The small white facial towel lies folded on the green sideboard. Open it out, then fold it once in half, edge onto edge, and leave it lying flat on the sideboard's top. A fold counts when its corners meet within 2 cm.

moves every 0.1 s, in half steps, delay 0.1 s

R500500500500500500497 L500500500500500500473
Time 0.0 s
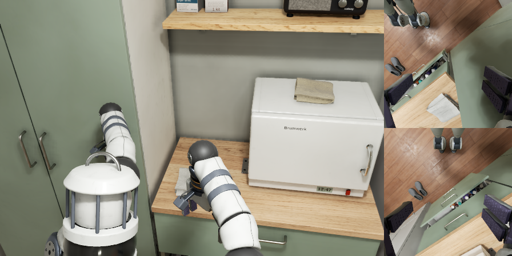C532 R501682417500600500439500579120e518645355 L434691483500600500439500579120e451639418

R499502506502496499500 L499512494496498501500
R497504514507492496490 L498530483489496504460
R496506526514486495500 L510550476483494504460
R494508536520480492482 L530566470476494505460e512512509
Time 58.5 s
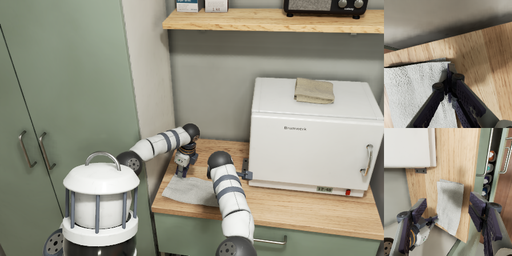C532 R519698476512581558483559421080e516664376 L479732530479596518545493589000e443674472

hold
L499490496
L498480489
L501466488
L505456487502500499521
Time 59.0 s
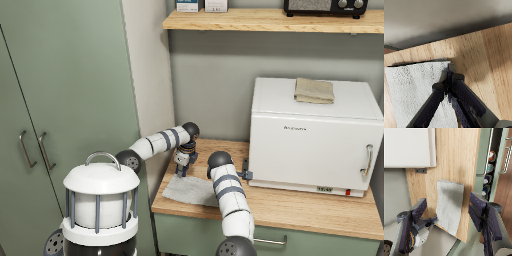C532 R519698476512581558483559421080e516663376 L479729528479596518545493589000e442671471

L511452478507498496500
L516452467510494492540
L521454456515492487540e463438481
L524460450518492486540e460440478
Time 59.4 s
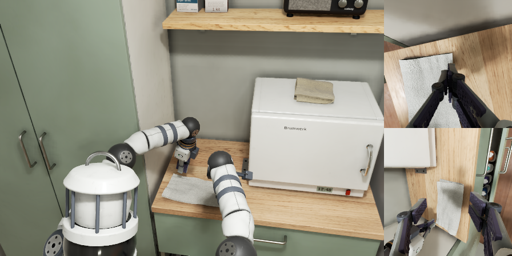C532 R519698476512581558483559421080e516664376 L482718523483596524542485590016e436659468

L520468457515494487538
L516476469510496492500
L508490483505498497500
hold
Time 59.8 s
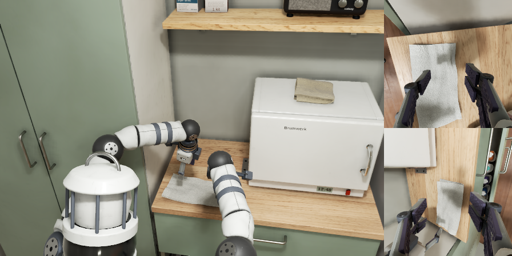C532 R519698475512581558483559421080e516664376 L485712515489594534536472589066e432652464

L500500500
hold
L499498498
L495492486498500500500
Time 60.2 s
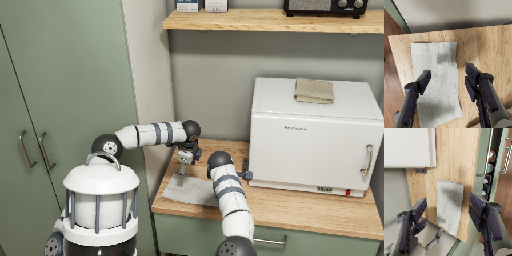C532 R519698476512581558483559421080e516664376 L485712514489594534536472589066e432651464

L488482471496498499505
L481470450494496499500
L473464438494496501509
L463462430492494500500e447474490
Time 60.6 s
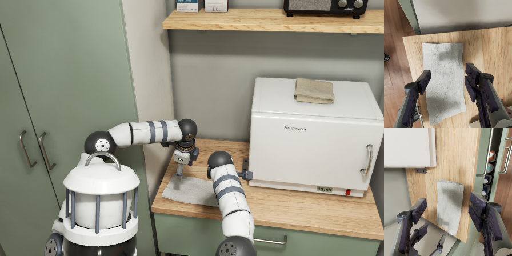C532 R519698476512581558483559421080e516664376 L482706505489595531534475590066e426645460

L454462432488492499513e429502520
L447464438486492497500e422526543
L446470450488492497500e430534543
L455478463490494498500e451530532
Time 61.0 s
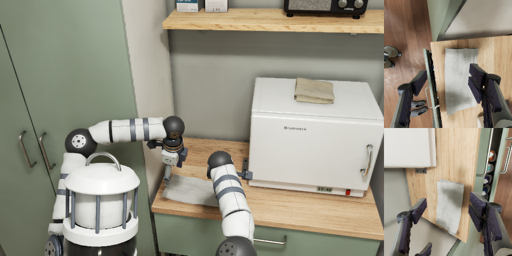C532 R519698476512581558483559421080e516664376 L471699492490597523529480594079e410648466

L471486475492496500500e471520518
L484494488e489512510
L495498497
hold
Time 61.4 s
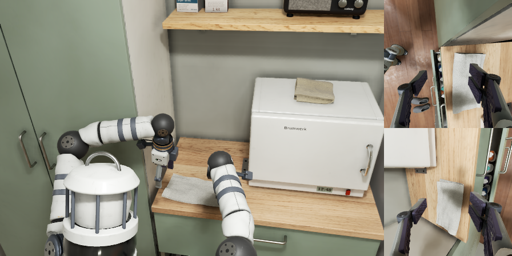C532 R519698476512581558483559421080e516664376 L467697488490597520527483595079e406651469

hold
hold
hold
hold
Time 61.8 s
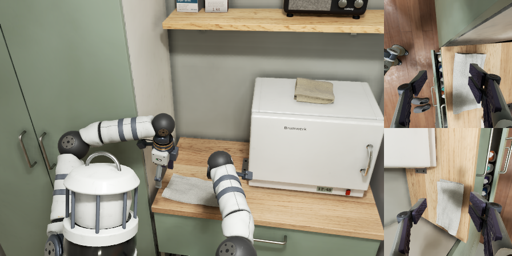C532 R519698476512581558483559421080e516664376 L467697488490598520527484595079e407651469

hold
hold
hold
hold
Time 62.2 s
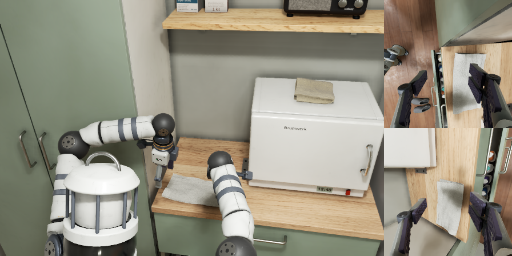C532 R519698476512581558483559421080e516664376 L467697488490598520527484595079e407651469

done
